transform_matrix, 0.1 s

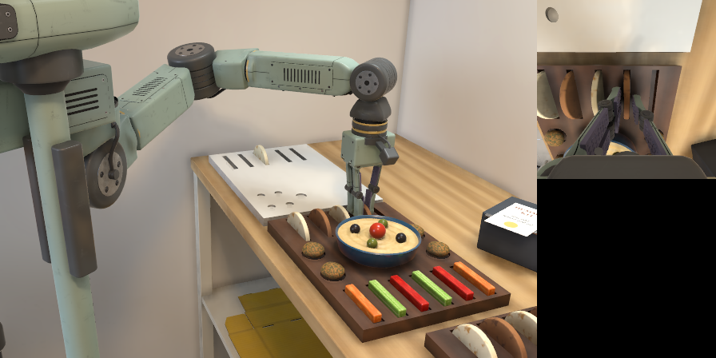R 654 -270 50, 0 0 -100, 85 -52 0, 17. Base. Camera -270 -729 517, 74 55 -38, 60 -80 2
matrix: 0.522 0.853 -0.001 0.654 0.853 -0.522 0.003 -0.270 0.002 -0.003 -1.000 0.050; gripper: 0.017
base: 0.000 0.000 0.000

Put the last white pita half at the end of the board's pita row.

matrix: 0.522 0.853 -0.001 0.654 0.853 -0.522 0.003 -0.270 0.002 -0.002 -1.000 0.058
